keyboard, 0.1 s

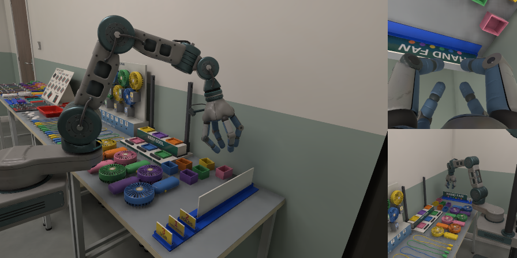R 130 281 745, 32 94 -12, 91 -27 32, 47, tips 0 -33 157, 33 0 157, 0 33 157, -33 0 157. Base. Camera 464, 2 30 95, 100 -7 0

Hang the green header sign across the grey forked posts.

> d2 r1 s7 i1 e6 l1
